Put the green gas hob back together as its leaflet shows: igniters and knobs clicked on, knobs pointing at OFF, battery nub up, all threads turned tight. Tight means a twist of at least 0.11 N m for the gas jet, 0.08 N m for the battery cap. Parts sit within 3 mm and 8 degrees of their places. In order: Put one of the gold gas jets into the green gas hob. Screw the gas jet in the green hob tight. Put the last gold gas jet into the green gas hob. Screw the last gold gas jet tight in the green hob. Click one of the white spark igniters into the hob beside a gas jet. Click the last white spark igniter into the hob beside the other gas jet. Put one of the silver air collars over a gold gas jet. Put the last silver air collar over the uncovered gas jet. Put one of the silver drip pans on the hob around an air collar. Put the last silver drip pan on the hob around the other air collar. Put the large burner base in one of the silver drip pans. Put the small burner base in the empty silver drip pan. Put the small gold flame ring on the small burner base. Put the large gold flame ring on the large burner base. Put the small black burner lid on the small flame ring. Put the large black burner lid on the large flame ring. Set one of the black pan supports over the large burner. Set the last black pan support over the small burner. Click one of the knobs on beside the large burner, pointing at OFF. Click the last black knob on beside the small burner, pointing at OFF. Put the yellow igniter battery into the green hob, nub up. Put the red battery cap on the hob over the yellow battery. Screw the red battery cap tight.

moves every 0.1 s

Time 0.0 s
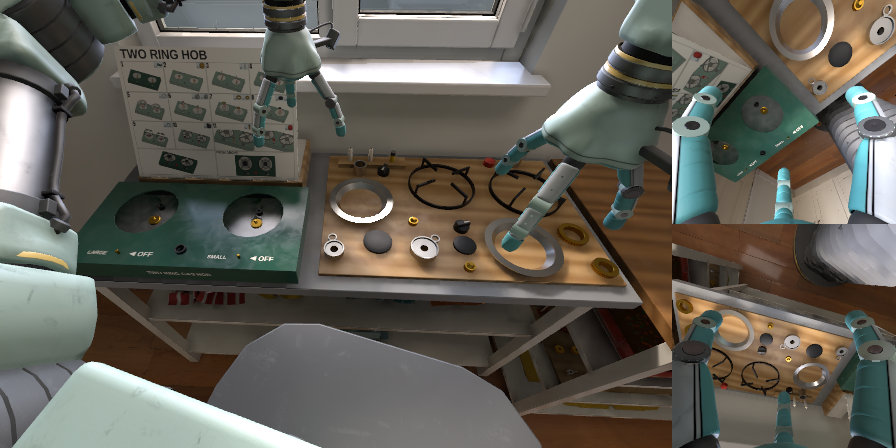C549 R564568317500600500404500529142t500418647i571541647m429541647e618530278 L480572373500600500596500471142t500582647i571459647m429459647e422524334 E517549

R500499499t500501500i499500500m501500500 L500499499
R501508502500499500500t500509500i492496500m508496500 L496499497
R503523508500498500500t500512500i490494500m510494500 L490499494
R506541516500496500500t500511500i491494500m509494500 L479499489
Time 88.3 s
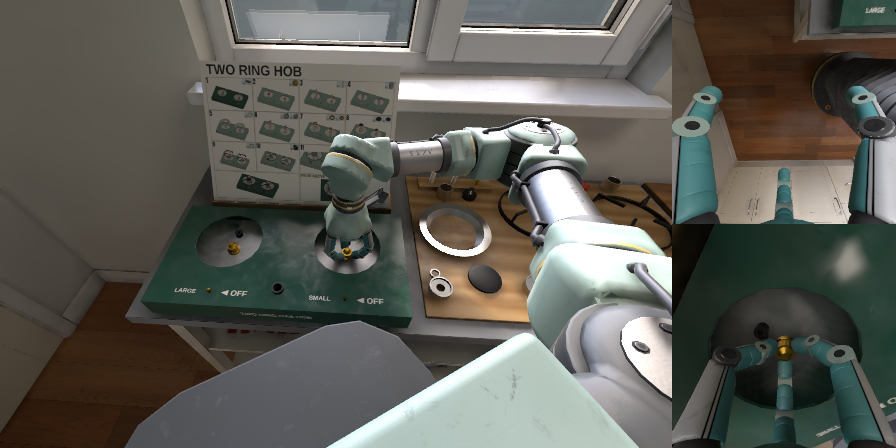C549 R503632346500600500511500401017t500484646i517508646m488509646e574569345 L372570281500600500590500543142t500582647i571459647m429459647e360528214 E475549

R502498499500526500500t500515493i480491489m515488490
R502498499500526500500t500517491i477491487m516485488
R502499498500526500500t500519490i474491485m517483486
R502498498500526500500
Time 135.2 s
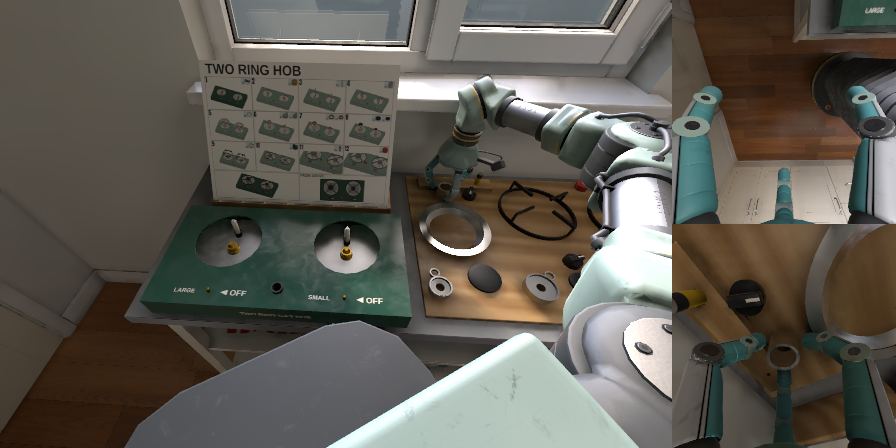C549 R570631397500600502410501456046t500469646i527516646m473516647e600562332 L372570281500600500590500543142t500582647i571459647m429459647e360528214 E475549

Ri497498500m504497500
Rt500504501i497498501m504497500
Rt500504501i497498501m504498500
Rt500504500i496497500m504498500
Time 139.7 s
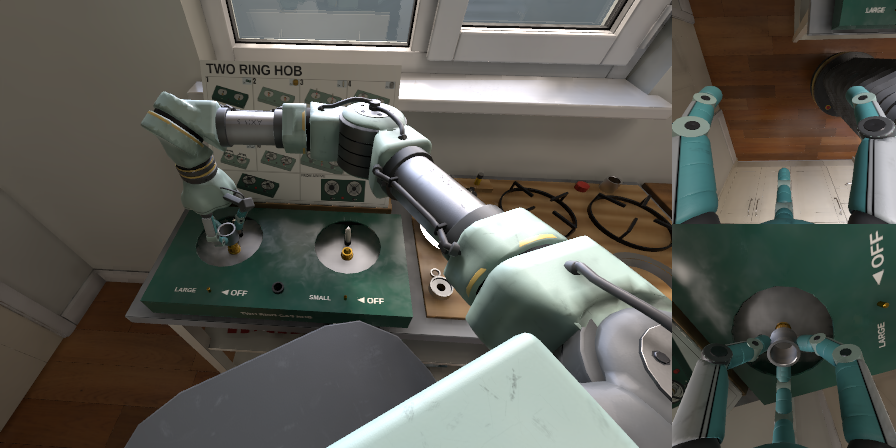C549 R440618349500600501416500446031t500475647i522512647m482510646e511561344 L373570281500600500590500543142t500582647i571459647m429459647e360528214 E475549

hold
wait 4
R501508500
R500517501
R500523501
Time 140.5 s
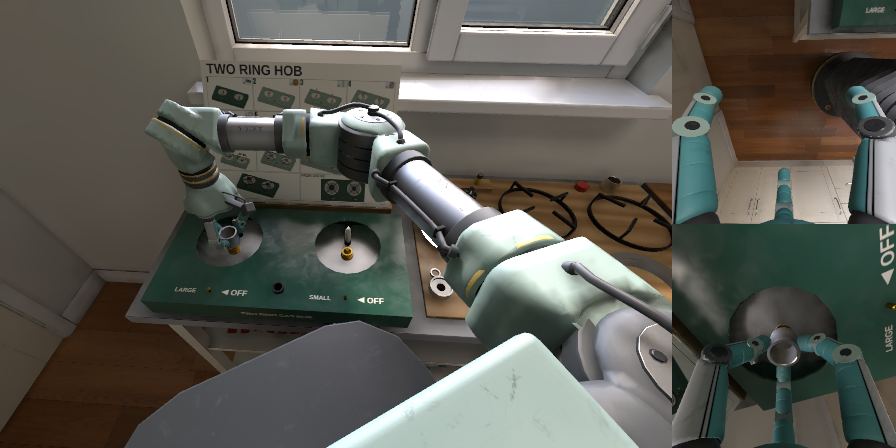C549 R440622350500600501416500446031t500475647i522512647m482510646e511563344 L373570281500600500590500543142t500582647i571459647m429459647e360528214 E475549

R500521501
R501517500
R501514499
hold
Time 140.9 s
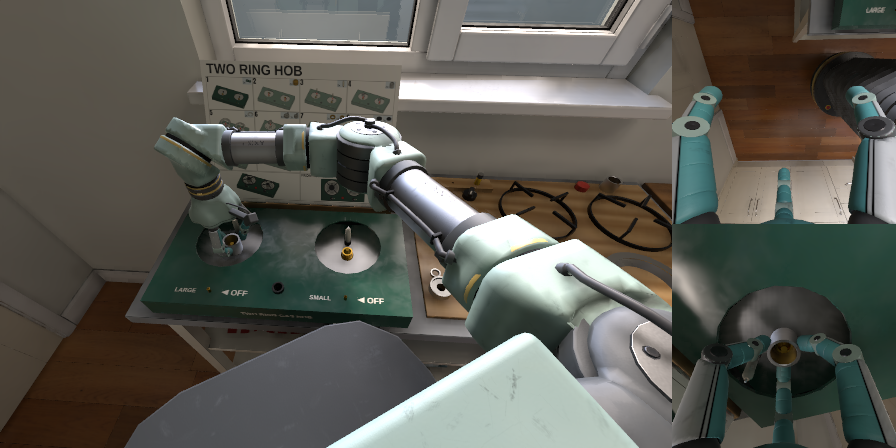C549 R440628350500600501416500446031t500475647i522512647m482510646e511567343 L373570281500600500590500543142t500582647i571459647m429459647e360528214 E475549

R501503499
hold
hold
Rt500505498i495495497m501499499
R502498499499500500500t500499500i499500500m501500500
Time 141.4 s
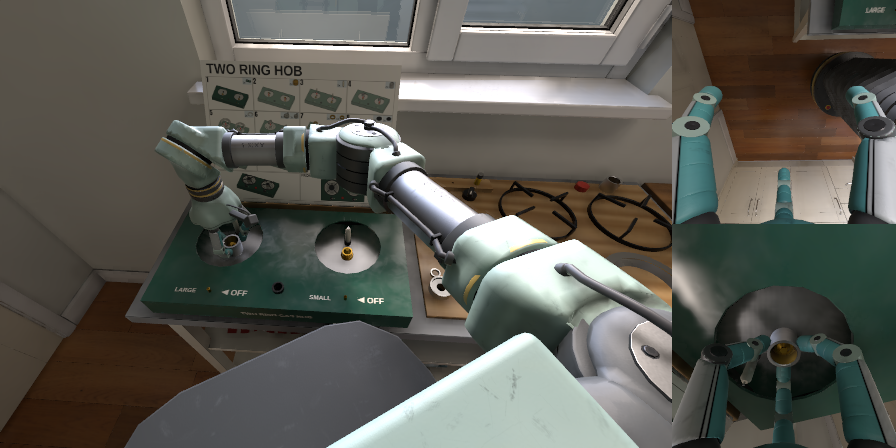C549 R440629350500600501416500446032t500474647i522513647m481510646e510568343 L373570281500600500590500543142t500582647i571459647m429459647e360528214 E475549

R502497499t500498500i501501500m499501500
R503494499t500497500i503501500m498501500
R508481499t500497500i504501500m497502500
R517468499t500495500i505502500m493504500
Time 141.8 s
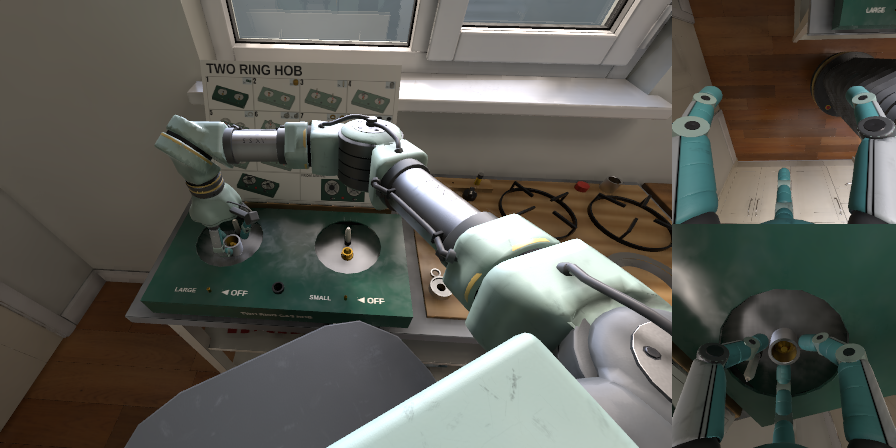C549 R441625350500600500416500446039t500471647i525514647m478512646e511567343 L373570281500600500590500543142t500582647i571459647m429459647e360528214 E475549

R538464499t500497500
R561471499500499500500m495503500
R577482499
R583490499
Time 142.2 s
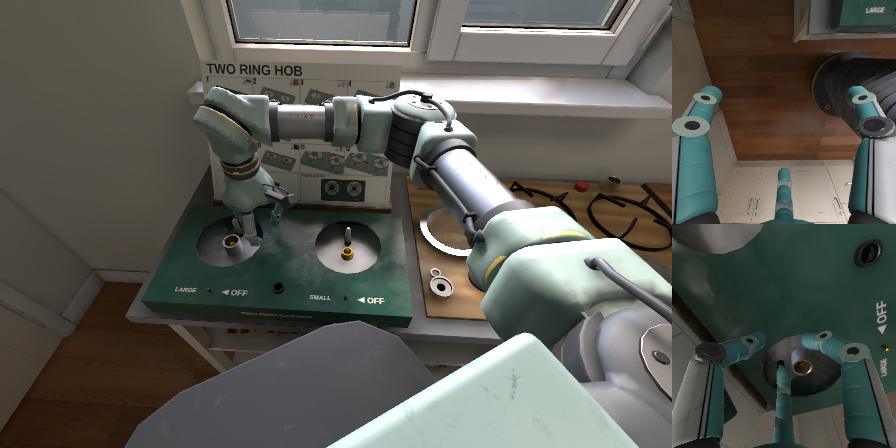C549 R462616350499600501416500446047t500468647i527516647m472516646e529561349 L373570281500600500590500543142t500582647i571459647m429459647e360528214 E475549

R584496498
R584499498500499499500
R584500497
R584499498
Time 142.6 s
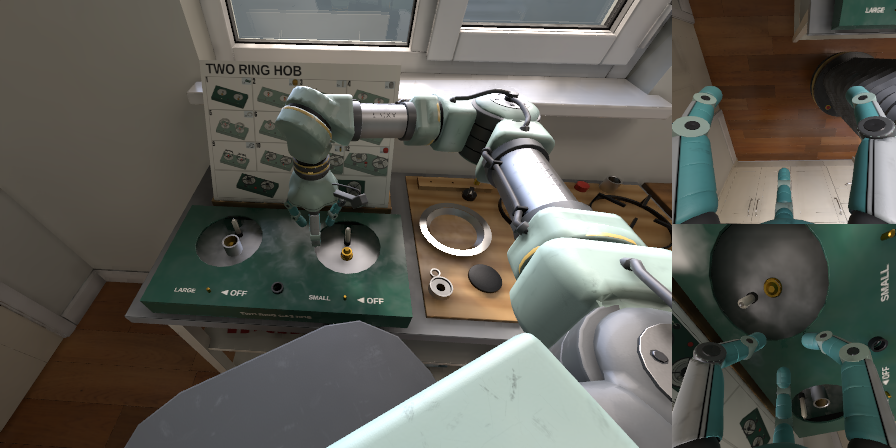C549 R491615349500600501417500445047t500468647i528516647m472516646e558560350 L372570281500600500590500543142t500582647i571459647m429459647e360528214 E475549

R584499498499499500500
R583499498
R583500498499498499500
R583499498
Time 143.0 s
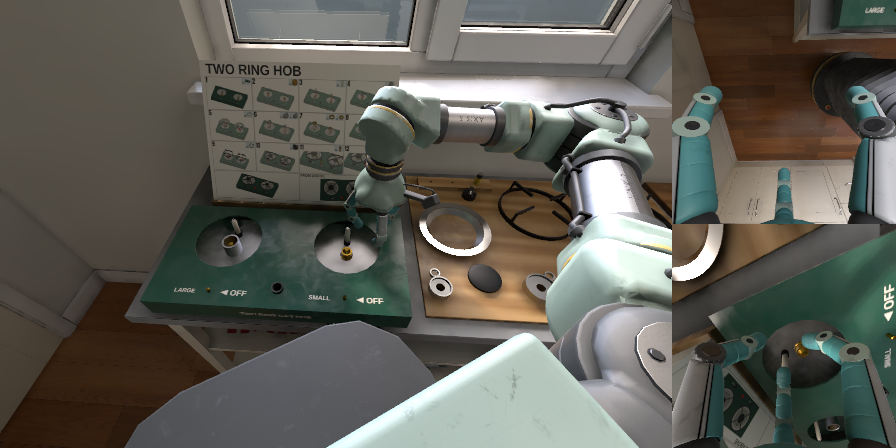C549 R521615349499600501418500443047t500468647i528516647m472516646e588559340 L372570281500600500590500543142t500582647i571459647m429459647e360528214 E475549

R583499498
R583499497500499500500
R582499498500498500500
R582499498
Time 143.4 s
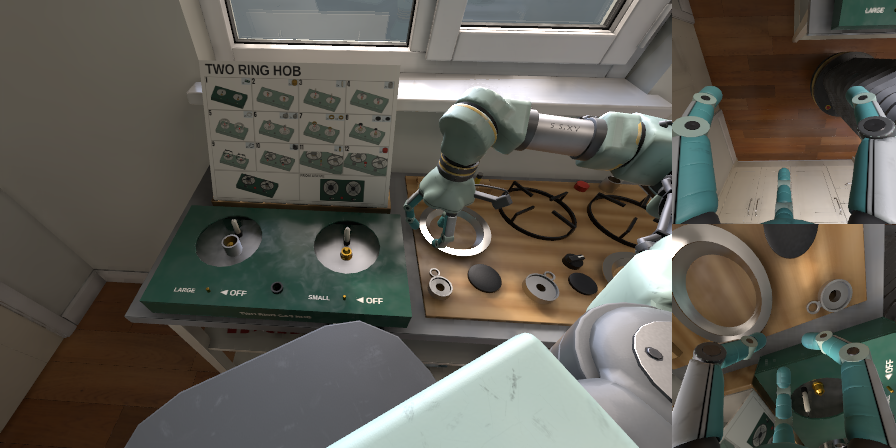C549 R551615349499600500419500442047t500468647i528516647m472516646e612556321 L372570282500600500590500543142t500582647i571459647m429459647e359528214 E475549

R582499498
R582499498500499499500
R582499498
R582498498500498499500
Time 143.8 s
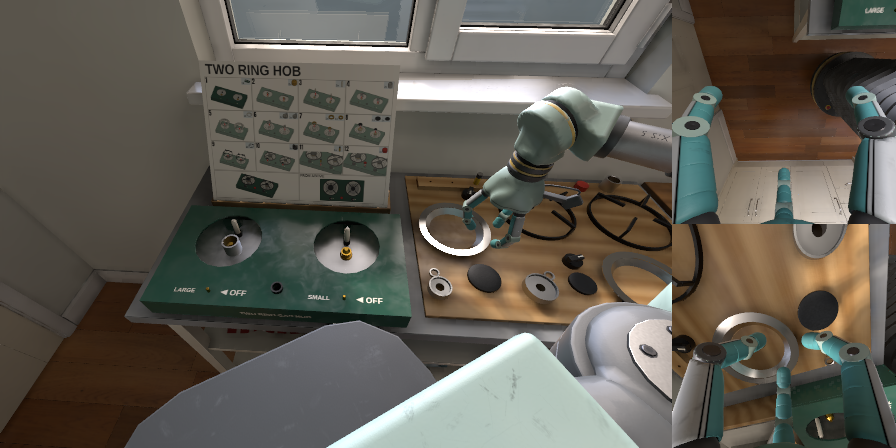C549 R580616349500600500419500441047t500468647i528516647m472516646e627553300 L372570282500600500590500543142t500582647i571459647m429459647e359528215 E475549

R582498498
R582498498e514494460
R582499498500499500500
R582499497
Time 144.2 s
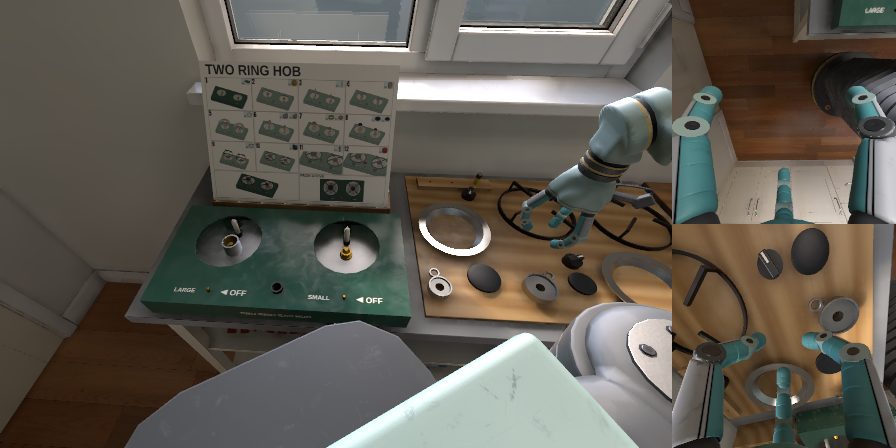C549 R610616348499600500420499440047t500468647i528516647m472516646e633550284 L372570282500600500590500543142t500582647i571459647m429459647e359528215 E475549

R582499497
R582499498501499499500
R582499498e501499497
R581501498501499499500e499501504
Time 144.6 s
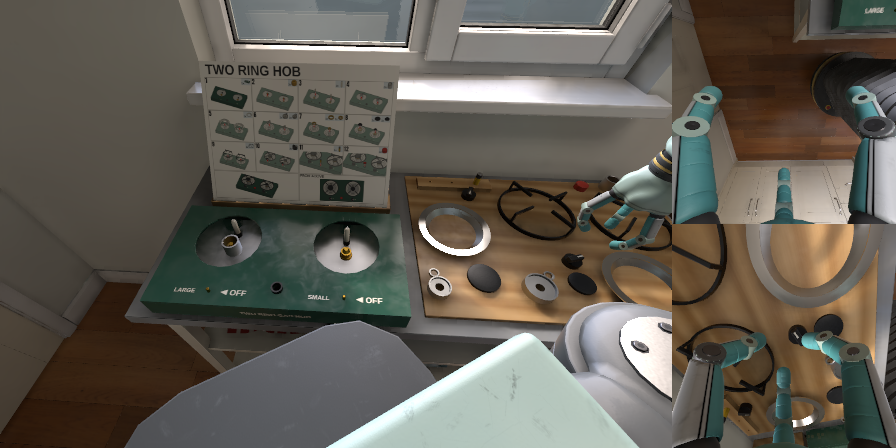C549 R639616348499600500421499439047t500468647i528516647m472516646e634548278 L372570282500600500590500543142t500582647i571459647m429459647e359528215 E475549

R575505497e498505513
R567511498500499499500
R550517499
R533520499
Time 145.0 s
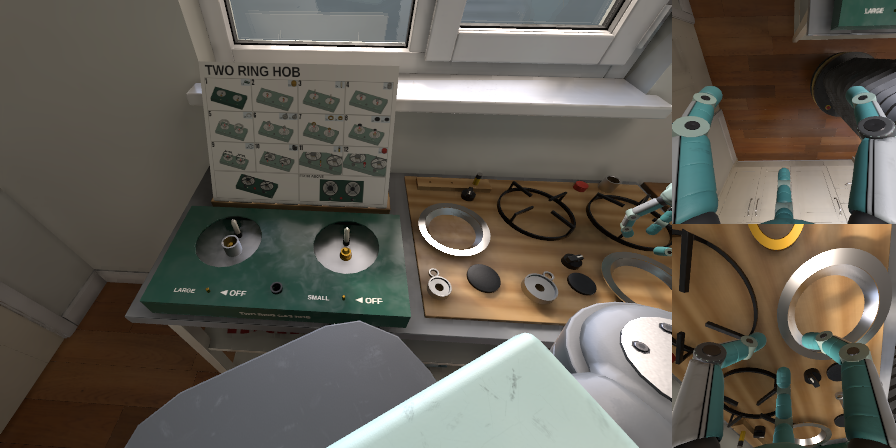C549 R662621347499600500421499439047t500468647i528516647m472516646e633550284 L372570282500600500590500543142t500582647i571459647m429459647e359528215 E475549

R516515499
hold
hold
R499498499
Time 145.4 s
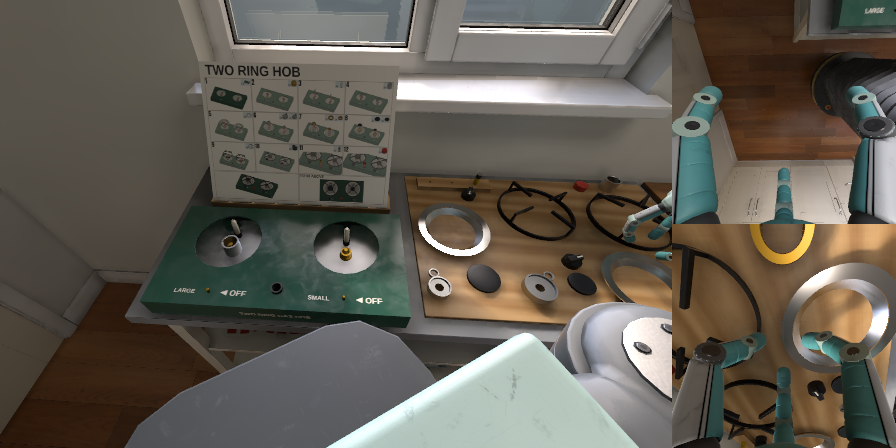C549 R665624347500600500421500438047t500468647i528516647m472516646e632551287 L372570282500600500590500543142t500582647i571459647m429459647e359528215 E475549

hold
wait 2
R498498499
R497498499
hold
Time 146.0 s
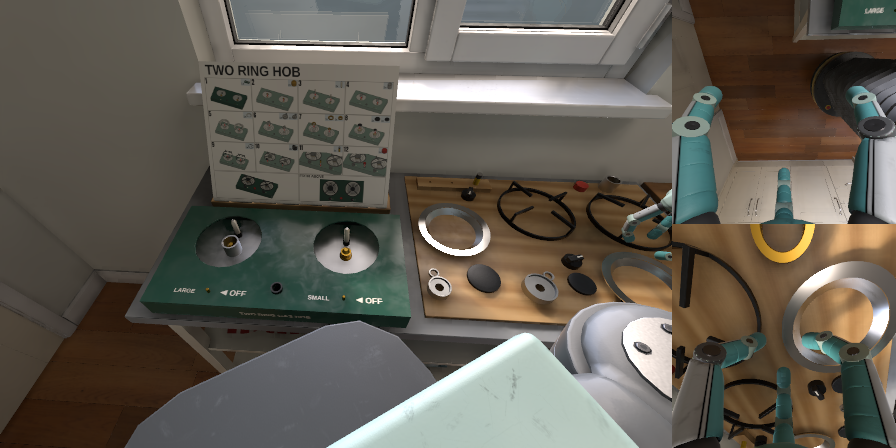C549 R664624348500600500421500438047t500468647i528516647m472516646e632551286 L372570282500600500590500543142t500582647i571459647m429459647e359528215 E475549

hold
hold
B500499500
B496492500
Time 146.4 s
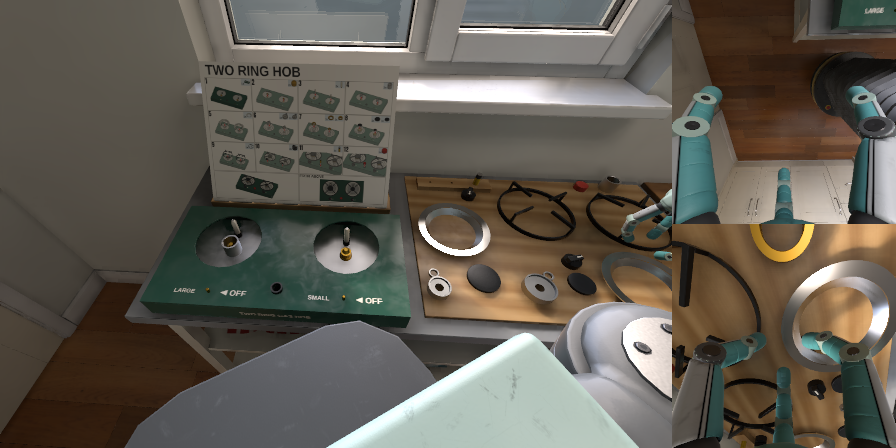C549 R664624348500600500421500438047t500468647i528516647m472516646e632551286 L372570282500600500590500543142t500582647i571459647m429459647e359528215 E475549

B489480500
B484469500
B484468500
B488477500
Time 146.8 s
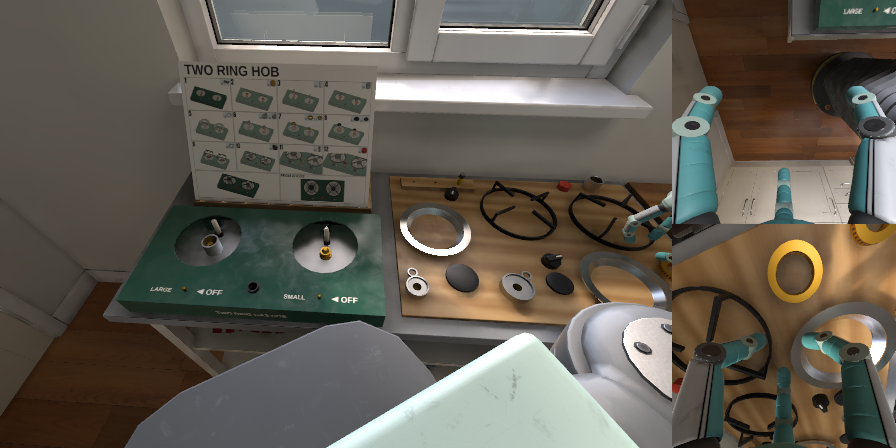C549 R664625347499600500421499439047t500468647i528516647m472516646e630551287 L372569282500600500590500543142t500582647i571459647m429459647e356528215 E475549

hold
hold
hold
hold
